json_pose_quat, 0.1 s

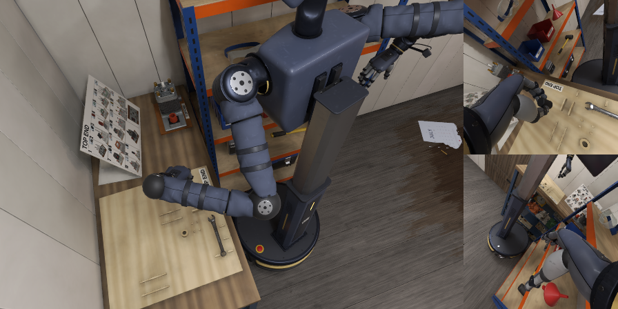R 16 -467 242, 0 0 -100, 13 99 0, 96, tips 15 -12 123, 21 106 124, 4 106 125, -13 107 122, -28 104 102. L 87 439 205, -1 0 -100, -60 80 0, 12, tips 16 -32 124, 23 -60 125, 7 -58 126, -10 -43 56, -22 -42 51. Base. Camera -417 558 1135, 47 -30 -83, -58 -81 -4
{"right": {"position": [0.016, -0.467, 0.242], "rotation": [0.001, -0.066, -0.998, -0.002], "gripper": 0.096, "thumb": [0.015, -0.012, 0.123], "index": [0.021, 0.106, 0.124], "middle": [0.004, 0.106, 0.125], "ring": [-0.013, 0.107, 0.122], "little": [-0.028, 0.104, 0.102]}, "left": {"position": [0.087, 0.439, 0.205], "rotation": [0.003, 0.316, -0.949, -0.001], "gripper": 0.012, "thumb": [0.016, -0.032, 0.124], "index": [0.023, -0.060, 0.125], "middle": [0.007, -0.058, 0.126], "ring": [-0.010, -0.043, 0.056], "little": [-0.022, -0.042, 0.051]}, "base": [0.000, 0.000, 0.000]}

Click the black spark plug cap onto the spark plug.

{"left": {"position": [0.136, 0.428, 0.225], "rotation": [0.001, 0.279, -0.960, 0.003], "gripper": 0.000, "thumb": [0.018, -0.060, 0.113], "index": [0.021, -0.045, 0.120], "middle": [0.006, -0.044, 0.119], "ring": [-0.010, -0.043, 0.055], "little": [-0.021, -0.041, 0.051]}}
